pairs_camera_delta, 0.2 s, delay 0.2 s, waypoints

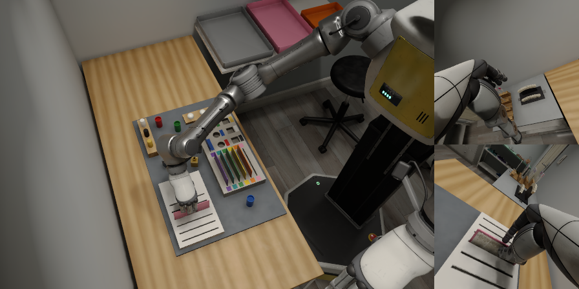R -88 210 1157, 3 64 77, 32 72 -61, 2, tips 16 37 134, 17 65 136, 7 47 80, -11 44 71. L 232 225 574, 0 57 82, 81 -48 34, 104, tips 9 10 133, 25 -112 135, 7 -113 135, -11 -113 131. Base. Camera 1156, 0 -57 -82

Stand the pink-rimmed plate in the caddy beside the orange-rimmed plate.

R: position x=+0 y=+2 z=-1 rotation rx=+0.1 ry=+0.7 rz=+0.6 grip=-1 thumb thumb_x=+0 thumb_y=+2 thumb_z=+0 index index_x=+0 index_y=-3 index_z=+0 middle middle_x=+0 middle_y=+0 middle_z=+0 ring ring_x=+0 ring_y=+0 ring_z=-1 | L: position x=+0 y=+0 z=+0 | base forward=+0 left=+0 turn_left=+0.0
